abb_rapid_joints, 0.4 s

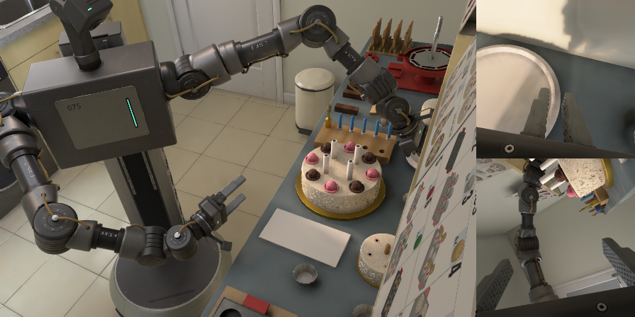R joints 68 -13 -111 66 25 40 -170, 364 320 961, -48 86 18, -36 0 -93, 110. L joints -5 108 -43 77 -16 -2 -42, 369 888 895, 42 49 -76, 76 -65 0, 17. Torso joints 673. Base. Camera 1135 226 1758, -74 10 -66, 22 97 -10
T_ROB_R: MoveAbsJ [68.5,-13.4,-110.7,65.5,25.4,39.8,-169.9], vmax, fine, tool0;
T_ROB_R: g_MoveTo 110.0;
T_ROB_L: MoveAbsJ [-5.5,107.5,-43.4,77.2,-15.6,-2.3,-41.7], vmax, fine, tool0;
T_ROB_L: g_MoveTo 17.3;
Set_torso [672.6];
Set_base [0.0,0.0,0.0];

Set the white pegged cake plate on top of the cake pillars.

T_ROB_R: MoveAbsJ [68.4,-13.4,-110.7,65.4,25.4,39.9,-169.8], vmax, fine, tool0;
T_ROB_L: MoveAbsJ [-6.0,105.9,-43.1,77.1,-15.2,-3.6,-42.2], vmax, fine, tool0;
